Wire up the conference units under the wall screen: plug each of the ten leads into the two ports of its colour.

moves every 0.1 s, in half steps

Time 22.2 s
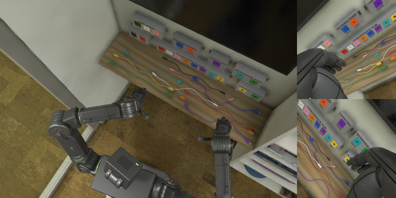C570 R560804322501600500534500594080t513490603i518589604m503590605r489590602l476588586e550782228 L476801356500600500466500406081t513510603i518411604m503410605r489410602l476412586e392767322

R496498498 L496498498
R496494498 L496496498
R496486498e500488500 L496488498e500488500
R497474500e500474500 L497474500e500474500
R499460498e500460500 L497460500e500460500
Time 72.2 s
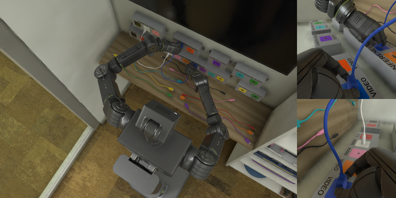C570 R545877437539567563413504550006t514527603i514554606m506538553r492536547l482535543e568846328 L521839451540566564418494557006t515474604i514447606m505462553r491464547l482465543e424824405

hold
hold
hold
R513504509
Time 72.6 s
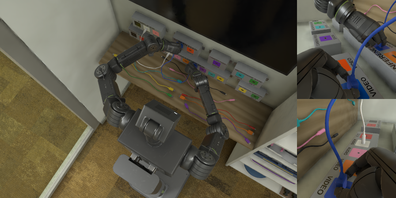C570 R545877437539567563413504550006t515527603i513554606m506538553r492536547l482535543e568846329 L522839451540566564418494557006t515474605i514447606m505462553r491464547l482465543e424824405

hold
R512504507502500499500t500527487i505469484 Lt500470486i505531484
R512506507508502497500i505468484 L506506510502498499500t500469485
R512508507510502496500 L508506512503498498500i505532483
R517508513510502496500i505468484 L512506519
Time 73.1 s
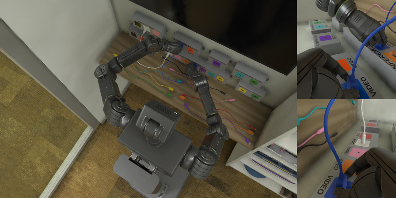C570 R546877437540564565413503550006t514527603i514554606m506538553r492536547l482535543e568847328 L522839451540565564418494557006t515474604i513447606m505462553r491464547l482465543e424824404

R522506519 L514506526
R523506521 L514506526503498501500
Lt502469484
Rt502527487i505468483
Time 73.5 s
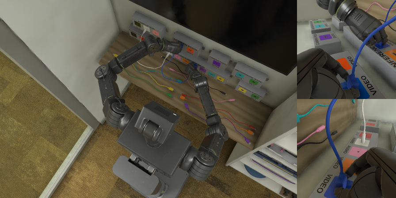C570 R546877438540562567413503550006t515527603i514554606m506538553r492536547l482535543e568847328 L522839452540564565418494556006t516473604i514447606m505462553r491464547l482465543e425824405

L514508522500498500500
hold
R520506516
R515506512 L511506517
R512504507 L506506510
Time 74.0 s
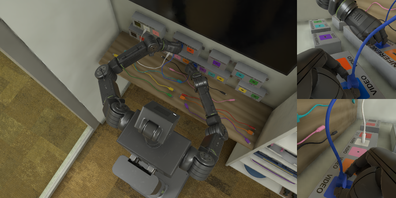C570 R546877438540562567413503550006t515527603i514554605m506538553r492536547l482535543e568847328 L522839452540564565418494556006t516473604i514447606m505462553r491464547l482465543e425824405

R506502501 L502504503
R502500496t501520492i503476490 L500502496t500477491i503523490
R501500494500500500500t500506498i500493498 L498500494500498500500t500493498i500507498
R501500494t501500500i500501500 L498500494500496500500t501500500i501499500
